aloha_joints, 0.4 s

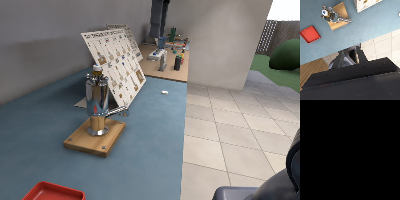R joints 48 10 78 0 93 -28, 304 -276 1165, -1 0 -100, -35 -94 0, 40. Torso joints 488. Camera 353 172 1194, -10 -90 -42, -99 6 11
[0.842, 0.177, 1.362, -0.007, 1.615, -0.486, 0.36, 0.488]

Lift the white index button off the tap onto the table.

[0.657, 0.362, 1.186, -0.002, 1.595, -0.098, 0.36, 0.488]
